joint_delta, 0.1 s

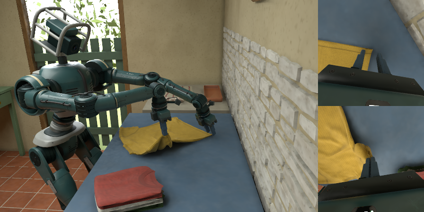R joints 88 0 -85 58 -96 86 7, 552 59 933, 9 10 -99, 79 -62 1, 2. L joints 85 20 -111 31 83 -68 -101, 673 365 832, 18 36 -92, 89 -46 -1, 34. Torso joints 359. Base. Camera 1095 -943 1449, -47 82 -32, 88 48 -4

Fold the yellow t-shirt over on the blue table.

R500500500500500500500502 L477484506467498515491500 B500500500
